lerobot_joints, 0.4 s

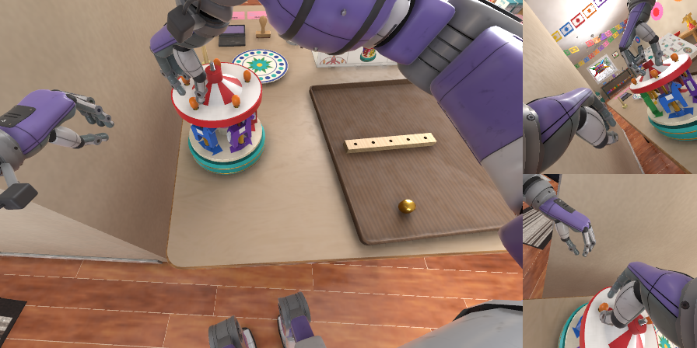R joints 110 32 -67 110 66 -77 32, 523 2 949, 0 0 -100, 74 67 0, 15, tips 15 25 124, 15 68 125, 7 42 70, -10 40 64. L joints 81 75 -61 129 31 -30 49, 526 175 908, 43 -24 -87, -76 42 -50, 10, tips 15 -34 125, 21 -60 126, 4 -59 125, -12 -60 122. Torso joints 342. Base. Head -18 59. Camera 174 -21 1205, 48 -16 -86, -31 -95 0
{"right_j1.pos": 109.9, "right_j2.pos": 32.3, "right_j3.pos": -67.4, "right_j4.pos": 109.9, "right_j5.pos": 65.8, "right_j6.pos": -76.7, "right_j7.pos": 31.7, "right_grip.pos": 15, "right_thumb_x.pos": 15.0, "right_thumb_y.pos": 25.5, "right_thumb_z.pos": 124.2, "right_index_x.pos": 15.0, "right_index_y.pos": 68.0, "right_index_z.pos": 125.1, "right_middle_x.pos": 6.8, "right_middle_y.pos": 42.5, "right_middle_z.pos": 70.3, "right_ring_x.pos": -9.9, "right_ring_y.pos": 40.0, "right_ring_z.pos": 64.3, "left_j1.pos": 80.6, "left_j2.pos": 75.0, "left_j3.pos": -60.7, "left_j4.pos": 128.9, "left_j5.pos": 30.7, "left_j6.pos": -29.7, "left_j7.pos": 49.4, "left_grip.pos": 11, "left_thumb_x.pos": 14.6, "left_thumb_y.pos": -34.2, "left_thumb_z.pos": 124.5, "left_index_x.pos": 21.0, "left_index_y.pos": -59.5, "left_index_z.pos": 125.7, "left_middle_x.pos": 4.1, "left_middle_y.pos": -59.2, "left_middle_z.pos": 125.0, "left_ring_x.pos": -12.4, "left_ring_y.pos": -60.2, "left_ring_z.pos": 121.7, "t1.pos": 341.5, "forward.pos": 0.0, "left.pos": 0.0, "turn_left.pos": 0.0, "pan.pos": -18.2, "tilt.pos": 59.3}

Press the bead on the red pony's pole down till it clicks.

{"right_j1.pos": 111.0, "right_j2.pos": 31.9, "right_j3.pos": -66.6, "right_j4.pos": 109.5, "right_j5.pos": 66.9, "right_j6.pos": -77.9, "right_j7.pos": 31.6, "right_grip.pos": 16, "right_thumb_x.pos": 14.7, "right_thumb_y.pos": 25.2, "right_thumb_z.pos": 124.2, "right_index_x.pos": 15.0, "right_index_y.pos": 68.1, "right_index_z.pos": 125.0, "right_middle_x.pos": 6.0, "right_middle_y.pos": 42.8, "right_middle_z.pos": 73.5, "right_ring_x.pos": -9.9, "right_ring_y.pos": 40.1, "right_ring_z.pos": 65.4, "left_j1.pos": 80.6, "left_j2.pos": 75.0, "left_j3.pos": -60.7, "left_j4.pos": 128.9, "left_j5.pos": 30.7, "left_j6.pos": -29.7, "left_j7.pos": 49.4, "left_grip.pos": 11, "left_thumb_x.pos": 14.6, "left_thumb_y.pos": -33.9, "left_thumb_z.pos": 124.3, "left_index_x.pos": 21.0, "left_index_y.pos": -59.7, "left_index_z.pos": 125.7, "left_middle_x.pos": 4.1, "left_middle_y.pos": -59.6, "left_middle_z.pos": 125.0, "left_ring_x.pos": -12.5, "left_ring_y.pos": -60.7, "left_ring_z.pos": 121.8, "t1.pos": 341.5, "forward.pos": 0.0, "left.pos": 0.0, "turn_left.pos": 0.0, "pan.pos": -18.2, "tilt.pos": 59.3}
